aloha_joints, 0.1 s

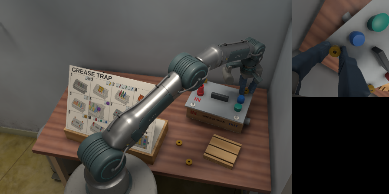R joints 64 62 47 0 70 -61, 362 -673 138, 0 0 -100, 5 100 0, 27. Torso joints 248. Base. Camera -573 -78 1197, 69 -10 -72, -20 -98 -6
[1.111, 1.091, 0.819, -0.005, 1.226, -1.060, 0.30, 0.248, 0.000, 0.000, 0.000]

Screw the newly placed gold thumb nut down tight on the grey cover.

[1.107, 1.110, 0.777, 0.002, 1.247, -0.516, 0.26, 0.249, 0.000, 0.000, 0.000]
